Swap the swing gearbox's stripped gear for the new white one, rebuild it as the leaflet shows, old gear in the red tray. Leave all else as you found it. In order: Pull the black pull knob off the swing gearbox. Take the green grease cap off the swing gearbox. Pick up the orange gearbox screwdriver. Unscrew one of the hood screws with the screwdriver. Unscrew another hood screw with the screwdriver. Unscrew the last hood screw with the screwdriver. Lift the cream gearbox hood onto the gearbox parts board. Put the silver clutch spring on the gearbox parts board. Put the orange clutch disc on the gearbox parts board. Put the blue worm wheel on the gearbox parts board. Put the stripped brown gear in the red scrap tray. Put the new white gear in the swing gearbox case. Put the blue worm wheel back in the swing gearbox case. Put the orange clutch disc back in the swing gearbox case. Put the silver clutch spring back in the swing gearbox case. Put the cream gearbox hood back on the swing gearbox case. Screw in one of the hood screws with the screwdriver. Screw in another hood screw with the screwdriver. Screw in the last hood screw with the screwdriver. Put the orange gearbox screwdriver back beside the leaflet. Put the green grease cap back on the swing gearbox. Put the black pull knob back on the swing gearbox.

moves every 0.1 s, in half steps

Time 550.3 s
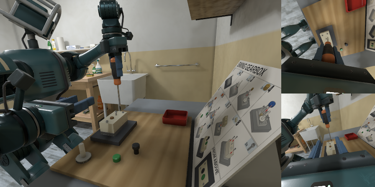C515 R459531340538500593593501462046e365519288 L477524383502600501551500414029e463487454

L509504511500612500500e511516511
L507506509500612500500e511518511
L505508506500612500500e505504508
L504508504500608500500e501496510
L500504502500590500500e501500506
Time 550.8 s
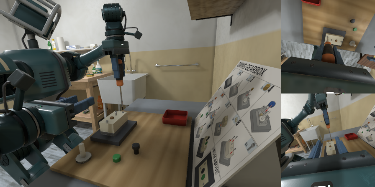C515 R459531340538500593593501462046e365519288 L479525385502600499452500413029e465489457

L500502500500564500500
L500502500500534500500
hold
hold
hold
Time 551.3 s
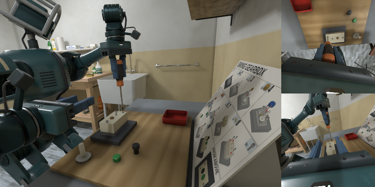C515 R459531340538500593593501462046e365519288 L478526385501600499434500425029e466490457

hold
L500504500500500502500
L500508502500502502500
L500512502
L500516500
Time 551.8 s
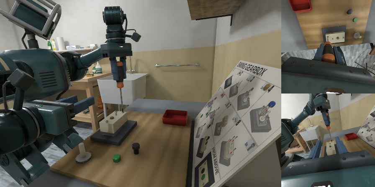C515 R459531340538500593593501462046e365519288 L478528385501600499433500426029e466491458

hold
L500508500
hold
hold
L502508500500452502500e498492504
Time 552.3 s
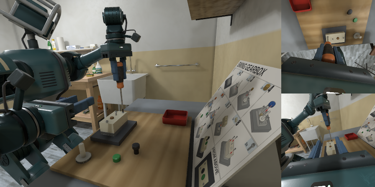C515 R459531340538500593593501462046e365519288 L478528385501600499437500423029e467491458

L502510502500406502500
L502508502500390500500
L500508502500388500500
L500508502500388502500e496486502
L500508500500386502500e494482501
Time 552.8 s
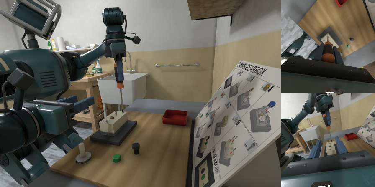C515 R459531341538500593593501462046e365519288 L479528386502600500536499407029e465488459

L500508500500388502500e494486499
L498508500500388500500e494488499
L498508500500388500500e494488499
L498508500500388500500e494488499
L498508500500386500500e494488501
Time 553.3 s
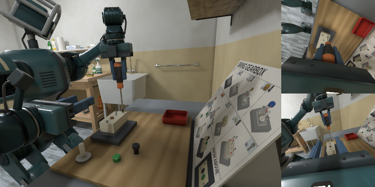C515 R459531341538500593593501462046e365519288 L478528386501600502599500486029e463483458

L500508498500388500500e494488501
L500508498500388500500e492484499
L498508498500388500500e490484501
L498508498500388500500e490484501
L500508496500388500500e490482499
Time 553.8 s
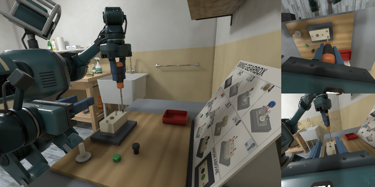C515 R459531340538500593593501462046e365519288 L477528386498600501560500580029e461479458

L500508496500388500500e490482497
L500508496500386500500e488482499
L500508496500388500500e486482499
L500508496500388500500e486480497
L500508496500388500500e484480497
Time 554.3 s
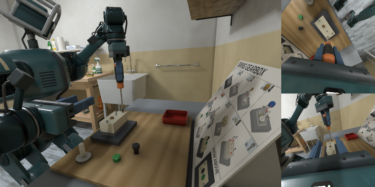C515 R459531341538500593593501462046e365519288 L477528385498600500459499591029e457473457

L502508496500388500500e482480494
L502508496502388500500e483480493
L502506496502400500500e483480493
L500498500500462500500
L498492500500532500500
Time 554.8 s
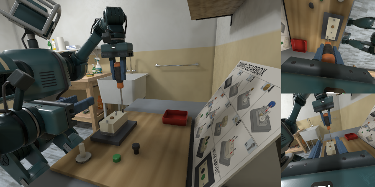C515 R459531340538500593593501462046e365519288 L478528385498600499411499546029e453468456

L498488502500578500500
L500490502500602500500e514516505
L500494502500610500500e514518503
L500498502500612500500
L500500502500612500500e514520503
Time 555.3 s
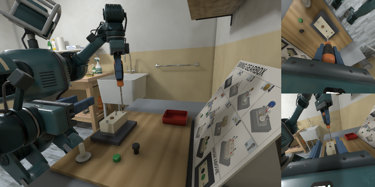C515 R459531340538500593593501462046e365519288 L477526385498600501489499599029e457473457

L500500502500612500500
L500498504500614500500
L502500504500612500500e512518503
L504500502500612500500
L502500500500612500500e510516501
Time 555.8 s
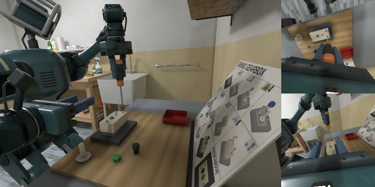C515 R459531340538500593593501462046e365519288 L478526386499600502583500557029e461479458

L502500500500612500500
L502500500500612500500e508516501
L502500500500612500500
L502500498500614500500e508516501
L502500498500614500500
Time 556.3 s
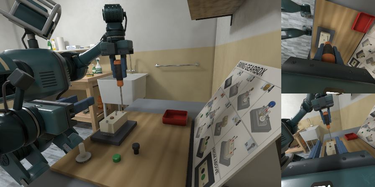C515 R459531340538500593593501462046e365519288 L478526386500600501589500454029e463483458

L502500498500612500500e506514501
L500500498500612500500
L500500498500612500500
L500500498498614500500e506512501
L500500498498614500500
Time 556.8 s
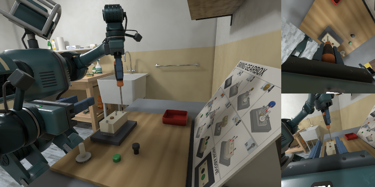C515 R459531340538500593593501462046e365519288 L479526386501600499502499400029e465488458

L500502498500614500500
L498506498500606500500e504512498
L498512498500578500500
L500516498500546500500
L500512500500520500500
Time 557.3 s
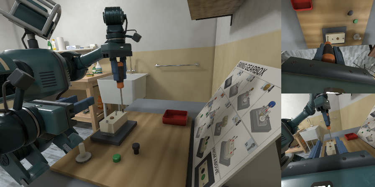C515 R459531340538500593593501462046e365519288 L479528385501600499435499424029e467491458

L500508500500506500500
hold
hold
L500508500500452500500
L502508502500404500500e498492504
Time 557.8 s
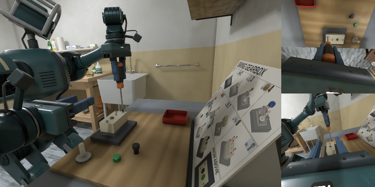C515 R459531341538500593593501462046e365519288 L478528385501600499453500411029e467491458

L502510502500388502500e496486504
L502510502500386502500e496486502
L500510502500386502500
L500510502500386502500
L500510500500386502500e496488500
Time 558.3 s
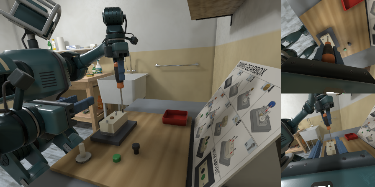C515 R459531341538500593593501462046e365519288 L479528386501600500554500416029e465488458

L498510500500386500500e494484499
L498510500500384500500e494486501
L498510500500386500500e494488501
L500510500500386502500e494488499
L498510498500386500500e494488501
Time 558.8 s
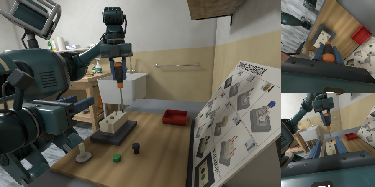C515 R459531341538500593593501462046e365519288 L478528386500600502600500508029e463483458

L498510498500386500500e494486499
L498510498500386500500e492486501
L500510498500386500500e492486501
L500510496500386500500e490484499
L500510496500386500500e490484499
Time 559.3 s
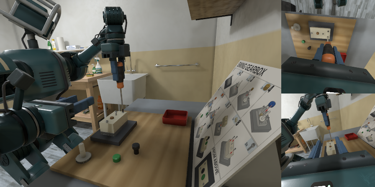C515 R459531341538500593593501462046e365519288 L477528386498600501542500591029e461478458

L500510496500386500500e490484499
L500510496500384500500e488482499
L500510496500386500500e486480499
L502510496500388500500e486480497
L502510496500386500500e484480497
